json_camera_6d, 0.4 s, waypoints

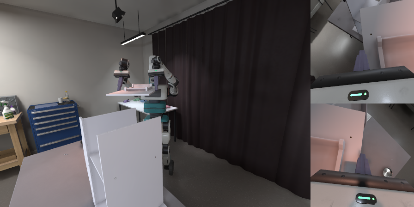R -298 -113 1064, -11 96 -27, -98 -6 20, 0. L 8 -111 1005, -1 96 -29, -98 5 17, 0. Base. Camera 703, -3 -98 -22
{"right": {"position": [-0.298, -0.113, 1.064], "rotation": [-0.170, -0.283, -0.944, -0.979, -0.062, 0.195], "gripper": 0.000}, "left": {"position": [0.008, -0.111, 1.005], "rotation": [-0.174, -0.284, -0.943, -0.985, 0.045, 0.168], "gripper": 0.000}, "base": [0.000, 0.000, 0.000]}

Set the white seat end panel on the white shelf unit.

{"right": {"position": [-0.274, -0.118, 1.062], "rotation": [-0.153, -0.291, -0.944, -0.987, -0.002, 0.161], "gripper": 0.000}, "left": {"position": [-0.013, -0.117, 1.011], "rotation": [-0.190, -0.297, -0.936, -0.979, -0.011, 0.202], "gripper": 0.000}, "base": [-0.017, 0.000, 0.026]}
